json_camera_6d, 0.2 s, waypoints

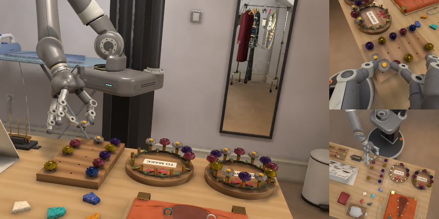R -269 35 1083, 45 87 -19, -61 15 -78, 29, tips 0 -27 176, 30 109 169, 0 25 178, -30 109 169. Camera 453, 8 -96 -28
{"arm": {"position": [-0.269, 0.035, 1.083], "rotation": [0.650, -0.465, -0.601, -0.611, 0.150, -0.777], "gripper": 0.029, "thumb": [0.000, -0.027, 0.176], "index": [0.030, 0.109, 0.169], "middle": [0.000, 0.025, 0.178], "ring": [-0.030, 0.109, 0.169]}}

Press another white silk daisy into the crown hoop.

{"arm": {"position": [-0.239, 0.034, 1.055], "rotation": [0.648, -0.470, -0.600, -0.610, 0.152, -0.778], "gripper": 0.014, "thumb": [0.000, -0.016, 0.172], "index": [0.030, 0.102, 0.173], "middle": [0.000, 0.009, 0.172], "ring": [-0.030, 0.101, 0.174]}}
